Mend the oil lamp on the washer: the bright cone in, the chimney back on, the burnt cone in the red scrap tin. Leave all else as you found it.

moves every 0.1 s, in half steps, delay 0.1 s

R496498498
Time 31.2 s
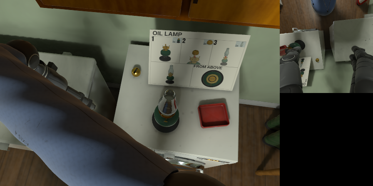C570 R426674312500600500405500530152t500408677i515590678m485590678e506567237

R496494498
R497480497e500486503
R497464497e500468503
R496450498e500458503
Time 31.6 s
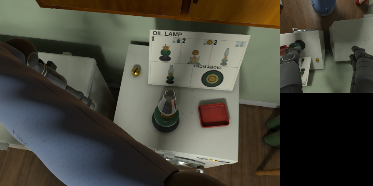C570 R426670312500600500405500530152t500408677i515590678m485590678e506563236

R496446498e498458501
R497448500e498458501
R499454498e500460503
R497458497e500462506
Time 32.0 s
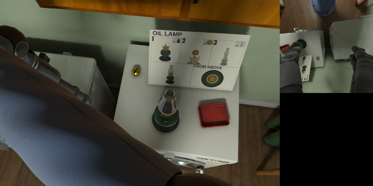C570 R426659312500600500405500530152t500408677i515590678m485590678e506554236

R496456498e500462506
R496456498e500462506
R496466498e501466507
R496482498e501480507
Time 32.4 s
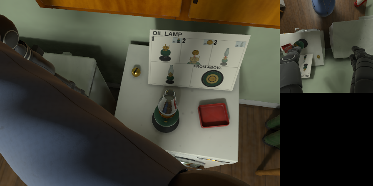C570 R426651312500600500405500530152t500408677i515590678m485590678e506545237

hold
hold
hold
hold
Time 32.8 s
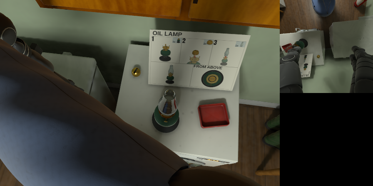C570 R426651312500600500405500530152t500408677i515590678m485590678e506544237

R518492490495506507500t500502500i500498500m500498500
R541488483489512515500t500511500i500489500m500489500
R571486475484520524500t500512500i500488500m500488500
R590484469481524533500t500510499i500489499m500489499e633552461
